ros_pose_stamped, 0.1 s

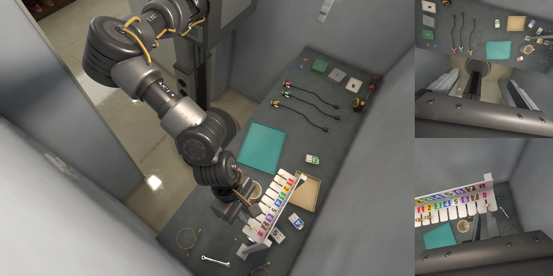R 585 -606 402, 50 2 -87, 3 -100 0, 15. L 457 -22 636, 0 0 -100, 0 -100 0, 110. Base. Camera 574 -757 1018, -30 39 -87, 79 61 0
right_pose: {position: {x: 0.5853, y: -0.6059, z: 0.4024}, orientation: {x: -0.966, y: -0.013, z: -0.257, w: 0.005}}
right_gripper: {position: 0.0151}
left_pose: {position: {x: 0.4567, y: -0.0220, z: 0.6363}, orientation: {x: -1.000, y: 0.000, z: 0.000, w: 0.000}}
left_gripper: {position: 0.1100}
base: {forward: 0.0000, left: 0.0000, turn_left: 0.000}

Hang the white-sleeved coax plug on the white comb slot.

right_pose: {position: {x: 0.5856, y: -0.6163, z: 0.4019}, orientation: {x: -0.966, y: -0.013, z: -0.258, w: 0.003}}
left_pose: {position: {x: 0.4566, y: -0.0215, z: 0.6363}, orientation: {x: -1.000, y: 0.000, z: 0.000, w: 0.000}}
base: {forward: -0.0001, left: 0.0000, turn_left: 0.000}
